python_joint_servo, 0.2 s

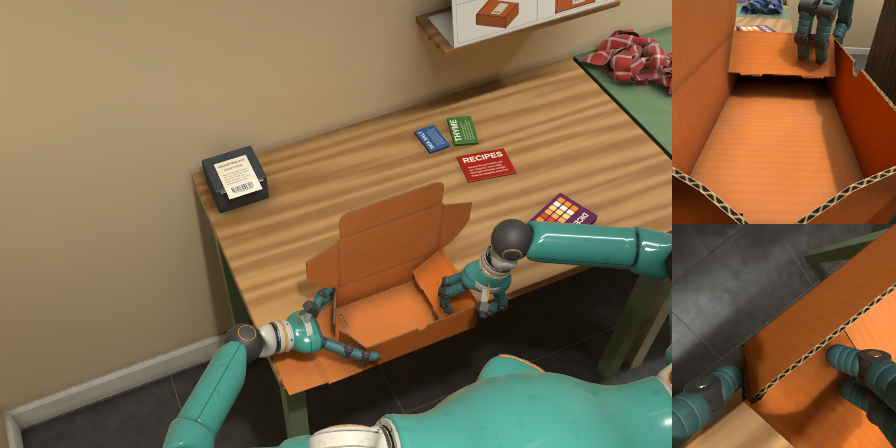R joints 75 46 -67 107 73 -76 4, 443 -55 60, 9 21 -97, 31 92 23, 58, tips 0 -36 146, 12 35 147, -12 43 146. L joints 24 56 -29 95 131 -47 2, 446 162 55, 24 -93 -28, -97 -25 -1, 126, tips 0 83 141, 12 -88 137, -12 -88 138. Torso joints 472. Base. Camera -388 298 1364, 64 -8 -77, -14 -99 -2
right.servo_j([1.306, 0.802, -1.165, 1.867, 1.282, -1.326, 0.063])
right.gripper.move(0.058)
right.move_thumb(0.000, -0.036, 0.146)
right.move_index(0.012, 0.035, 0.147)
right.move_middle(-0.012, 0.043, 0.146)
left.servo_j([0.421, 0.979, -0.506, 1.659, 2.294, -0.828, 0.036])
left.gripper.move(0.126)
left.move_thumb(0.000, 0.083, 0.141)
left.move_index(0.012, -0.088, 0.137)
left.move_middle(-0.012, -0.088, 0.138)
torso.move(0.472)
base.move(0.000, 0.000, 0.000)

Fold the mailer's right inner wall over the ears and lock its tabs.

right.servo_j([1.402, 0.694, -1.271, 1.743, 1.231, -1.378, -0.127])
right.gripper.move(0.037)
right.move_thumb(0.000, -0.029, 0.145)
right.move_index(0.012, 0.030, 0.146)
right.move_middle(-0.012, 0.039, 0.146)
left.servo_j([0.421, 0.979, -0.506, 1.658, 2.294, -0.828, 0.036])
left.move_thumb(0.000, 0.072, 0.145)
left.move_index(0.012, -0.082, 0.140)
left.move_middle(-0.012, -0.079, 0.142)
